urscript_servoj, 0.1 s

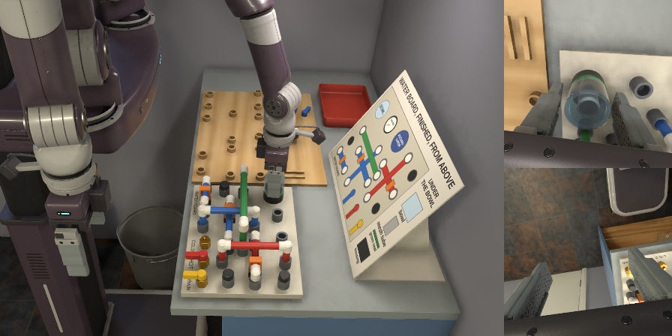R joints 80 15 15 148 -2 1 -78, 94 -381 247, 0 0 -100, 0 100 0, 94. L joints -31 48 48 62 0 22 -157, 410 -23 65, 0 0 -100, -13 -99 0, 61. Torso joints 925. Base. Camera 322 -905 828, 3 77 -63, 100 -1 4
servoj([1.3977, 0.2652, 0.2700, 2.5809, -0.0392, 0.0255, -1.3585]) # right
rq_move(0) # right
servoj([-0.5412, 0.8315, 0.8348, 1.0859, 0.0059, 0.3873, -2.7347]) # left
rq_move(91) # left
set_torso([0.925])
set_base([0.000, 0.000, 0.0000])

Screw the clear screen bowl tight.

servoj([-0.5415, 0.8377, 0.8263, 1.0842, 0.0007, 0.4044, -2.5202]) # left
rq_move(97) # left
set_base([0.000, 0.000, 0.0001])
